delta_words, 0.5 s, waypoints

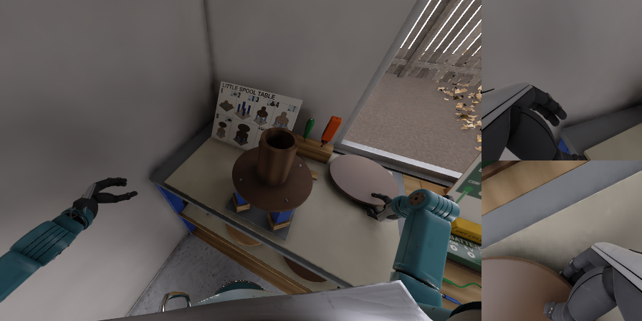R 516 570 303, 12 49 87, -8 87 -48, 23, tips 15 29 124, 21 66 125, 4 67 125. L -383 465 292, 52 57 64, 78 0 -63, 57, tips 15 -11 124, 21 -83 125, 4 -83 125. Base. Head -6 48. Camera 621, 0 75 67, 100 0 0

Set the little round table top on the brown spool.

R right 3 up 13 away 14 tipaway 15 tipright 2 close 23t502525491i499481494m500490496 L right 0 tipaway 0t500500500i500501500m500500500 E501500
